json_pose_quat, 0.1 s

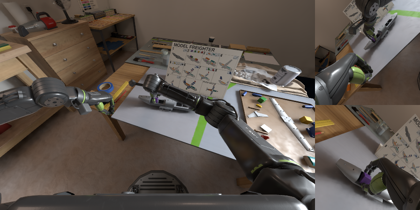R 555 15 63, -1 0 -100, 97 -22 -1, 33, tips 15 23 124, 24 71 125, 6 71 125, -10 41 57, -21 41 52. L 395 223 142, 0 -1 -100, -84 54 -1, 0, tips 15 -41 124, 24 -49 125, 6 -50 125, -10 -41 61, -21 -40 55. Base. Head 0 49. Camera 99 2 534, 65 0 -76, 0 -100 0
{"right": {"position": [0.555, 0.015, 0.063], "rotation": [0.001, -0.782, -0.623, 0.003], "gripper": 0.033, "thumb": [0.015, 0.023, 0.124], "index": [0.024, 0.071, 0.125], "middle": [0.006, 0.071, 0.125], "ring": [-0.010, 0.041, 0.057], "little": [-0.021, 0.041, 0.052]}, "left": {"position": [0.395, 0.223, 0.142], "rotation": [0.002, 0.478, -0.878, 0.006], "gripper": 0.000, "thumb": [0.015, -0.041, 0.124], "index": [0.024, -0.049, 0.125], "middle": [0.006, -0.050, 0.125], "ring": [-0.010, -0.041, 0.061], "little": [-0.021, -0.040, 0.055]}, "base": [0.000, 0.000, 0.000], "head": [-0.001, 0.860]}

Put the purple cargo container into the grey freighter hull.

{"right": {"position": [0.556, 0.015, 0.064], "rotation": [-0.016, -0.782, -0.623, -0.011], "gripper": 0.017, "thumb": [0.016, 0.030, 0.123], "index": [0.024, 0.067, 0.124], "middle": [0.006, 0.068, 0.124]}, "left": {"position": [0.396, 0.223, 0.142], "thumb": [0.015, -0.044, 0.123], "index": [0.023, -0.047, 0.124], "middle": [0.006, -0.048, 0.124], "ring": [-0.010, -0.042, 0.061]}}
